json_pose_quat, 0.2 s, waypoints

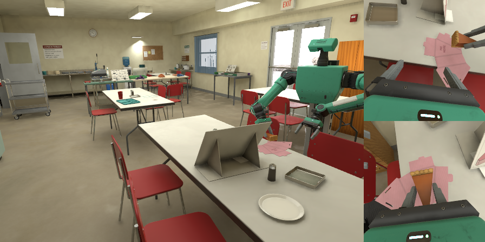R 706 -120 839, 27 58 -77, 90 -43 0, 44. L 625 84 865, 65 -26 -71, -36 -93 1, 110. Base. Camera 2226 510 1394, -69 -67 -27, -69 72 -2
{"right": {"position": [0.706, -0.120, 0.839], "rotation": [0.183, -0.796, -0.501, -0.287], "gripper": 0.044}, "left": {"position": [0.625, 0.084, 0.865], "rotation": [0.075, 0.909, -0.170, 0.374], "gripper": 0.110}, "base": [0.000, 0.000, 0.000]}

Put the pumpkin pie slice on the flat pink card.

{"right": {"position": [0.725, -0.083, 0.812], "rotation": [0.189, -0.779, -0.526, -0.283], "gripper": 0.043}}
